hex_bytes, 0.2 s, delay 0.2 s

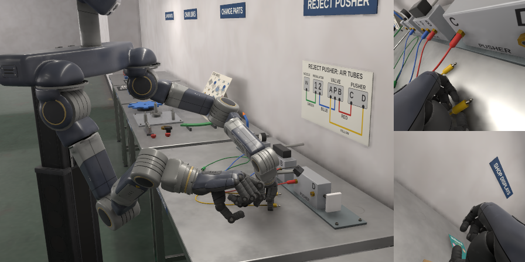R 100 403 837, 57 79 -22, 81 -59 2, 14, tips 17 26 106, 17 67 107, 6 44 75, -10 40 66, -22 39 59. L 226 636 1355, 0 100 0, -20 0 -98, 10, tips 17 -29 106, 18 -65 107, 6 -43 74, -10 -40 66, -21 -39 59. Base. Camera 631, -1 25 97, 100 4 0

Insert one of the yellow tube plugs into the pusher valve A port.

800800800800800800DA2800800800800800800800800800800800800800800800800800800800800800F74800800800801812801800800800800800800800800800800800800
